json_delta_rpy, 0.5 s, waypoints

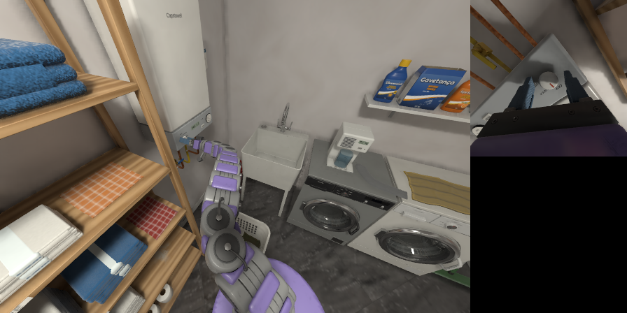R 860 -96 1260, 86 52 0, -44 73 52, 60. Base. Camera 46 92 1812, 62 -42 -66, -56 -83 0

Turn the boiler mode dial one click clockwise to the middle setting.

{"arm": {"position": {"x": 7.9, "y": 4.5, "z": 0.8}, "rotation": {"roll": 0.0, "pitch": 0.0, "yaw": -0.3}, "grip": 0.27}, "base": {"forward": 0.1, "left": -0.2, "turn_left": 0.0}}
